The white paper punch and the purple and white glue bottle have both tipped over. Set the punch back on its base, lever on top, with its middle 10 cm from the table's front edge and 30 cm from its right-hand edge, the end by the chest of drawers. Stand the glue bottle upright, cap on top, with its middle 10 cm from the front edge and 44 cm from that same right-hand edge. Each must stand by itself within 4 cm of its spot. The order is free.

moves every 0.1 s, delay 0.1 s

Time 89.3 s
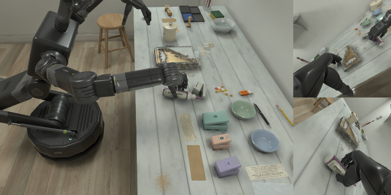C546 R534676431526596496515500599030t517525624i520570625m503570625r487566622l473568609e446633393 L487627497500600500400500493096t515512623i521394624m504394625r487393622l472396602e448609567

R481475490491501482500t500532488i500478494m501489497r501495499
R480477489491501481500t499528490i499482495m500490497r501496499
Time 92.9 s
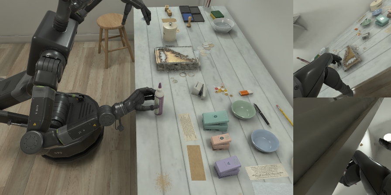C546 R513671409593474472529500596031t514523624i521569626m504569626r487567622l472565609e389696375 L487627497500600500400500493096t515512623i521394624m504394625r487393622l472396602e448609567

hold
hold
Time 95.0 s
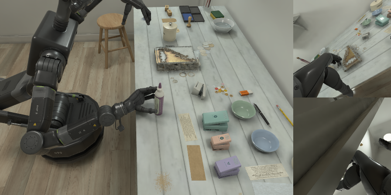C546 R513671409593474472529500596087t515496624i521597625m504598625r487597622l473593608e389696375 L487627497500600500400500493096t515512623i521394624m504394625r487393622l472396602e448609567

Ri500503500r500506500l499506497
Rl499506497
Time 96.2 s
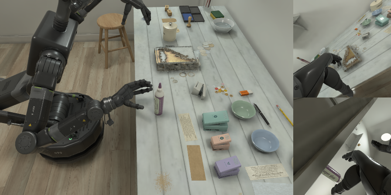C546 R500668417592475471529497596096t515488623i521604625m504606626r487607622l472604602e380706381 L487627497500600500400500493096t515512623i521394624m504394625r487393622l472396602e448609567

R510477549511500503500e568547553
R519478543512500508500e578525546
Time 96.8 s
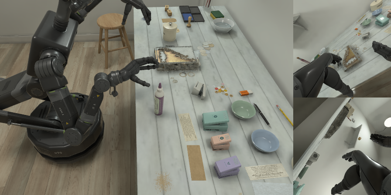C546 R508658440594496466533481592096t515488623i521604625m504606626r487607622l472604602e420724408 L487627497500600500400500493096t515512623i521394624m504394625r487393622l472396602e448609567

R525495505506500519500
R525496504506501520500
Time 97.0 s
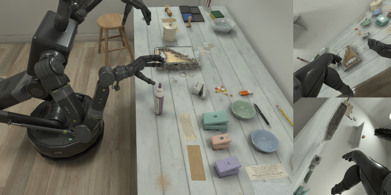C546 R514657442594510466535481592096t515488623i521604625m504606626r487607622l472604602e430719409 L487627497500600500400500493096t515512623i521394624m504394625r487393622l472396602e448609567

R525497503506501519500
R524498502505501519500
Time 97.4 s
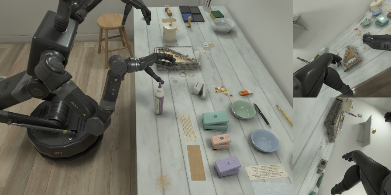C546 R524658443587537467541485590096t515488623i521604625m504606626r487607622l472604602e446707412 L487627497500600500400500493096t515512623i521394624m504394625r487393622l472396602e448609567

R525499500505501519500
R525500499504501519500
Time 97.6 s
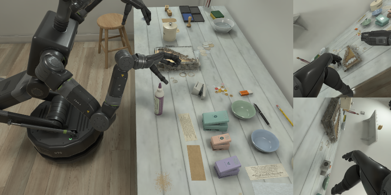C546 R529658443580550467544488589096t515488623i521604625m504606626r487607622l472604602e452701413 L487627497500600500400500493096t515512623i521394624m504394625r487393622l472396602e448609567

R525500499504501519500
R525500499504502519500
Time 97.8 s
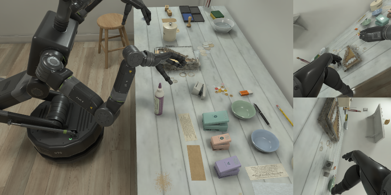C546 R534659443572561468546492588096t515488623i521604625m504606626r487607622l472604602e457694415 L487627497500600500400500493096t515512623i521394624m504394625r487393622l472396602e448609567

R526501499504502518500
R526501498504502518500
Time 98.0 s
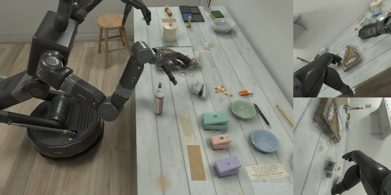C546 R539660443563572469548496588096t515488623i521604625m504606626r487607622l472604602e461687418 L487627497500600500400500493096t515512623i521394624m504394625r487393622l472396602e448609567

R525502498504502518500
R524502498503502517500
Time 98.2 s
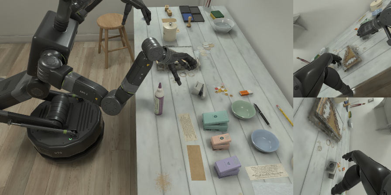C546 R545661442552580470549500587096t515488623i521604625m504606626r487607622l472604602e465680421 L487627497500600500400500493096t515512623i521394624m504394625r487393622l472396602e448609567

R524503499502502513500
R526504499502501508500
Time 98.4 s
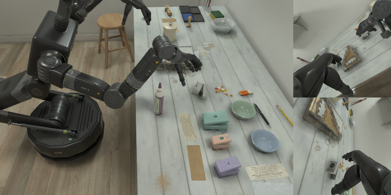C546 R549662442541587472550504586096t515488623i521604625m504606626r487607622l472604602e468672424 L487627497500600500400500493096t515512623i521394624m504394625r487393622l472396602e448609567

R521504498501501503500
R511502499
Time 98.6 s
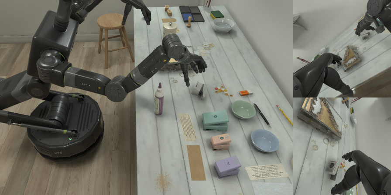C546 R554663442534590472551507586096t515488623i521604625m504606626r487607622l472604602e470665427 L487627497500600500400500493096t515512623i521394624m504394625r487393622l472396602e448609567

R503499500499500499500
hold
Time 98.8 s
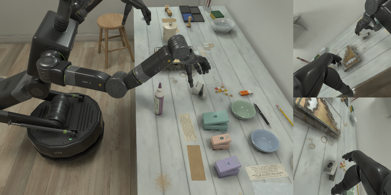C546 R557664441533590473551507586096t515488623i521604625m504606626r487607622l472604602e470663428 L487627497500600500400500493096t515512623i521394624m504394625r487393622l472396602e448609567

R499498501
hold
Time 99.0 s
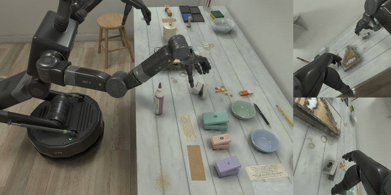C546 R557664441533590472551508586096t515488623i521604625m504606626r487607622l472604602e470662429 L487627497500600500400500493096t515512623i521394624m504394625r487393622l472396602e448609567

hold
Ri501502499r500487501l500497502
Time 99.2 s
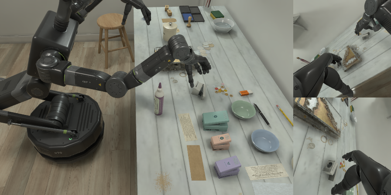C546 R557664441533590472551508586096t515488623i521604625m504606626r487607622l472604602e470662428 L487627497500600500400500493096t515512623i521394624m504394625r487393622l472396602e448609567

Ri502502499m501500499r500460494l502476507
Ri503502499m502500499r502439468l506444494
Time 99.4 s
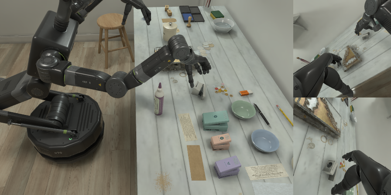C546 R557664441534590472551508586096t515488623i521604625m504606626r487604622l472604603e470663428 L487627497500600500400500493096t515512623i521394624m504394625r487393622l472396602e448609567

Rm502500500r503448450l508438465
Rr502474452l505460454
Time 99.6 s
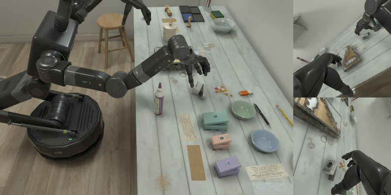C546 R557664441534590472551507586096t515488623i522602626m505606625r487566615l474578609e470663428 L487627497500600500400500493096t515512623i521394624m504394625r487393622l472396602e448609567

Rr501495473l502489463
Rl499502485
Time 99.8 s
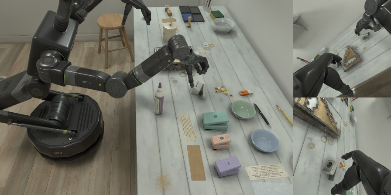C546 R557664441534590472551507586096t515488623i523601626m506606625r490540576l479537576e470663428 L487627497500600500400500493096t515512623i521394624m504394625r487393622l472396602e448609567

Rl500502496
Rr500500499l500500498
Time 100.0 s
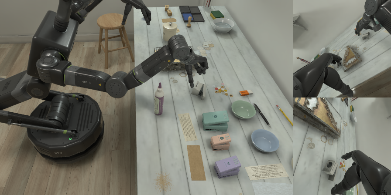C546 R557664441534590472551507586096t515488623i523601626m506606625r490540567l479538562e470663428 L487627497500600500400500493096t515512623i521394624m504394625r487393622l472396602e448609567

Rl501500499
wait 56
R504510501506497503500t500506502i500501500m500498500
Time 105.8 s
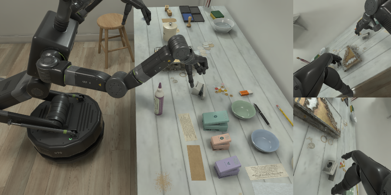C546 R557664441534590472551507586096t515488623i523602625m506606625r490540566l479539560e470663428 L487627497500600500400500493096t515512623i521394624m504394625r487393622l472396602e448609567

R509522501510495505500t500513502i500495500m500493500
R510529501510495505500t500516502i500490500m500488500
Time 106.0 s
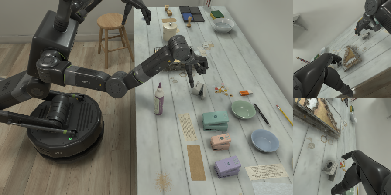C546 R558665441533591475550506586096t515489623i523602626m506606625r490540566l479539560e470662429 L487627497500600500400500493096t515512623i521394624m504394625r487393622l472396602e448609567

R507526500506497503500t500512500i500490500m500488500
R504522499t500503500i500492500m500489500
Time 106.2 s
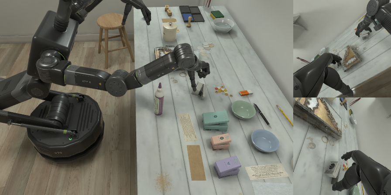C546 R560672442530594483546502589084t515499625i523596626m506600625r490540566l479539560e470661429 L487627497500600500400500493096t515512623i521394624m504394625r487393622l472396602e448609567

R502517499t500501500i500497500m500495500
R501509500t500502500i500501500m501500500
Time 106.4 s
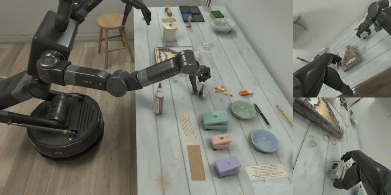C546 R562677442528595486545500589072t515504625i523591626m506592625r490540566l479539560e470662430 L487627497500600500400500493096t515512623i521394624m504394625r487393622l472396602e448609567

Rt500510500i500499500m500499500r500500499l500500499
R498499501t501500500i500501500r500499500
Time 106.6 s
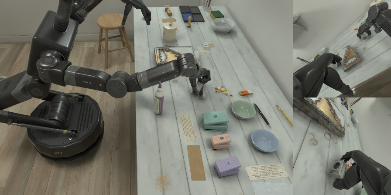C546 R562679441528595485545500589071t515504625i523590626m506590625r490540566l479539560e470663429 L487627497500600500400500493096t515512623i521394624m504394625r487393622l472396602e448609567

Rt501508500i500495500m500493500r500500499l500500498
Rt500496500i500499500m500499500r500500501l501500500
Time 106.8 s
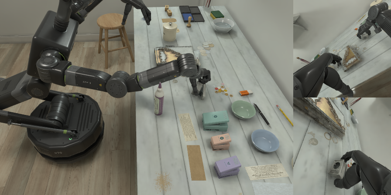C546 R562679441529595485545500589066t515509625i523590626m506590625r490540565l479539559e470663430 L487627497500600500400500493096t515512623i521394624m504394625r487393622l472396602e448609567

Rt500504500i500497500m500496500l500500501
Rt499508500i500493500m500492500l500500501
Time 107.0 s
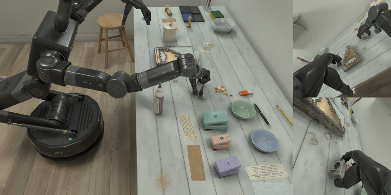C546 R562679441529595485545500589062t516510625i523588626m506586625r490540565l479539559e470664429 L487627497500600500400500493096t515512623i521394624m504394625r487393622l472396602e448609567

Ri500490500m500488500
Rt500508500i500490500m500490500
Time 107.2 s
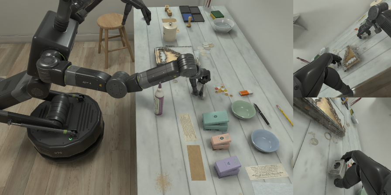C546 R562679441529595485545500589059t515511625i523586626m506585625r490540566l479539560e470664429 L487627497500600500400500493096t515512623i521394624m504394625r487393622l472396602e448609567

Rt500504499i500500499m500497499
Rt502522496i500494499m500490497r500500497l500500498
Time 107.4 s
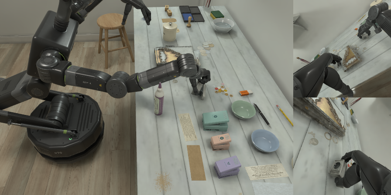C546 R562679441529595485545500589051t515514625i523579626m506580626r490540566l478539560e470664429 L487627497500600500400500493096t515512623i521394624m504394625r487393622l472396602e448609567

Rt503537489i499487497m499483494l501500497
Rt503540487i499483497m499479494r500500497
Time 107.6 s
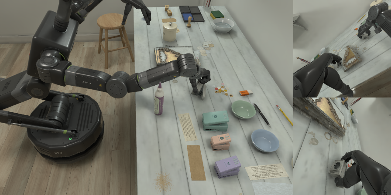C546 R562679441529595485545500589051t515515625i523580625m506581626r490540566l478539559e470664429 L487627497500600500400500493096t515512623i521394624m504394625r487393622l472396602e448609567

R497490500t503542486i498478496m499475493r500500497l501501497
R496476499r500500497
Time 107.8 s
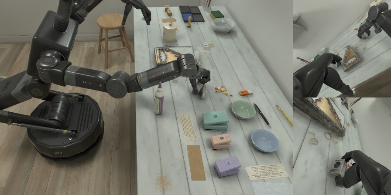C546 R562680441529595485545500589048t516517624i523580625m506581625r490540563l479539557e470664429 L487627497500600500400500493096t515512623i521394624m504394625r487393622l472396602e448609567

R494461496499500499500t502539487i499479496l501500498
R492451493497499498500t502536489i499482497m500479494r500500497l500500498
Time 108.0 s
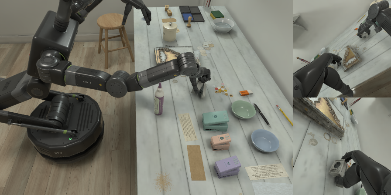C546 R562676441528595485546500589048t516517625i523579625m506580625r490540562l479540556e470661429 L487627497500600500400500493096t515512623i521394624m504394625r487393622l472396602e448609567

R490447488494497496500t501531491i499486498m500482495l500500498
R489446484491496494500t500527493i499488498m500484496r500501497l500500498
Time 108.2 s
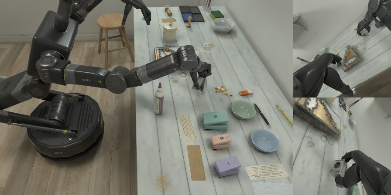C546 R561667439530594484545501589048t516516625i523579625m506580625r490540560l479540555e470655429 L487627497500600500400500493096t515512623i521394624m504394625r487393622l472396602e448609567

R489452477489495492500t500524495i499490499m499486497l500501498
R488457470488493491500t500522495i500491499r500501498
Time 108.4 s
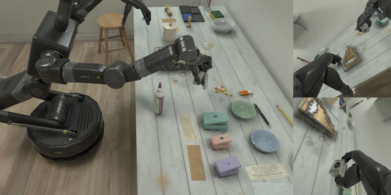C546 R559656436534592480543504590048t516516625i523579625m507580625r490540559l479540553e469647429 L487627497500600500400500493096t515512623i521394624m504394625r487393622l472396602e448609567

R487466461488492490500m500487497r500501498
R485476454488491489500m500486497l500501499
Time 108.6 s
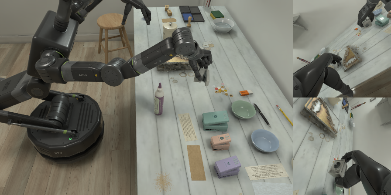C546 R558647430541588474539509592049t516516624i523579625m506580626r490541558l478541552e468643427 L487627497500600500400500493096t515512623i521394624m504394625r487393622l472396602e448609567

R484489450489491488500t500527494i499488499m500484496r499501499
R483501448491490487500t501532492i499486498m499481495r499502499
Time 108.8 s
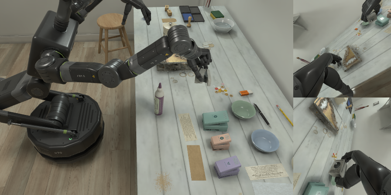C546 R556642420549582470534514593049t516516624i524579625m507580626r490541556l478541552e467643421 L487627497500600500400500493096t515512623i521394624m504394625r487393622l472396602e448609567

R482511449494490486500t501534491i499485497
R480518451496491485500t502533491m499481494
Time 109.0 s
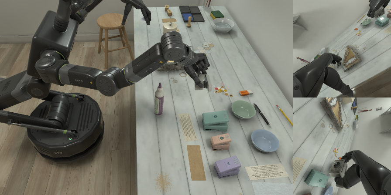C546 R553642409558575468529517594049t515516624i524579626m507580626r490542556l478542551e465649414 L487627497500600500400500493096t515512623i521394624m504394625r487393622l472396602e448609567

R478524453498492484500
R476528457499492484500t502532492i499486498m499481495
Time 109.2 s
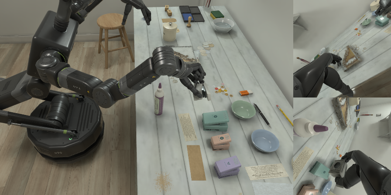C546 R550645399568567471525517595048t515516624i524579625m507580626r490543556l478542551e461658406 L487627497500600500400500493096t515512623i521394624m504394625r487393622l472396602e448609567

R473531460501492483500
R471533466502492482500
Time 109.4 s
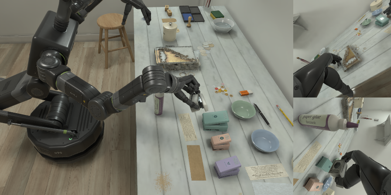C546 R546651390577559474521515597048t515516624i524578625m507580625r490543556l478542551e456669399 L487627497500600500400500493096t515512623i521394624m504394625r487393622l472396602e448609567

R468533471503493482500t501530492i499488498m500483495
R466533477503494482500t501529493e465553494
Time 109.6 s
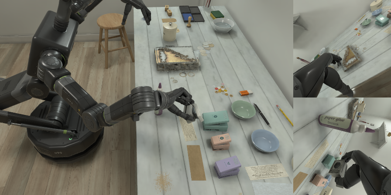C546 R541657383585549480517511598048t515516624i524578625m506580625r490543556l478542551e448680394 L487627497500600500400500493096t515512623i521394624m504394625r487393622l472396602e448609567

R465530483503495483500m499484496e469550502
R466529490503495484500t501528494i499489499
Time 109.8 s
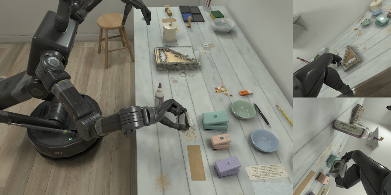C546 R534663378591538485514506599049t515516624i524578625m507580625r490543556l478542551e441690391 L487627497500600500400500493096t515512623i521394624m504394625r487393622l472396602e448609568

R469523495503496488500
R474517499502498493500
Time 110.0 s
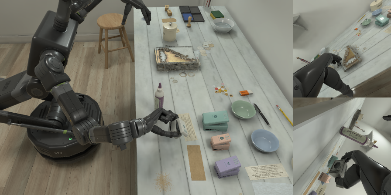C546 R527669375596527488511503599049t515516624i524578625m506580625r490543556l478542551e435700393 L487627497500600500400500493096t515512623i521394624m504394625r487393622l472396602e448609568

R481510501501499497500
R491505502
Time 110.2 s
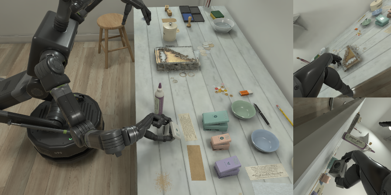C546 R522673374597521490510501600049t515515624i524579626m506580625r490543556l478542551e430706394 L487627497500600500400500493096t515512623i521394624m504394625r487393622l472396602e448609568

hold
hold
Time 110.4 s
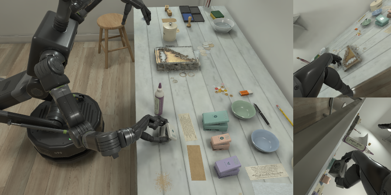C546 R519674374597520491509500600049t515515624i524579626m506580625r490543556l478542551e429708395 L487627497500600500400500493096t515512623i521394624m504394625r487393622l472396602e448609568

hold
hold
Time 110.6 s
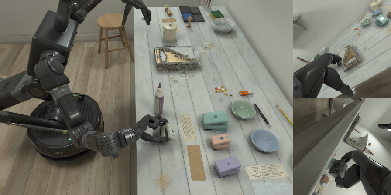C546 R520675374597521491509500600049t515515624i524579626m506580625r490543556l478542551e429708395 L487627497500600500400500493096t515512623i521394624m504394625r487393622l472396602e448609568

Rt501529493i499488498
R499499501t501524495i499490499m500486497
R499501501t500521496i499492499m500487497
